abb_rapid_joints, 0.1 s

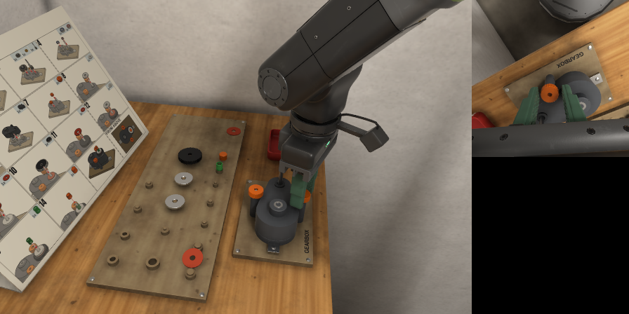R joints -9 33 107 0 40 165, 455 -1 63, 0 0 -100, -43 90 0, 32. Torso joints 495. Camera 128 360 498, 65 -45 -61, -56 -83 2
MoveAbsJ [-9.5,33.0,106.6,-0.4,40.4,164.6], vmax, fine, tool0;
g_MoveTo 31.7;
Set_torso [494.8];

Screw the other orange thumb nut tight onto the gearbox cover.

MoveAbsJ [-9.4,33.1,106.6,-0.4,40.3,151.0], vmax, fine, tool0;
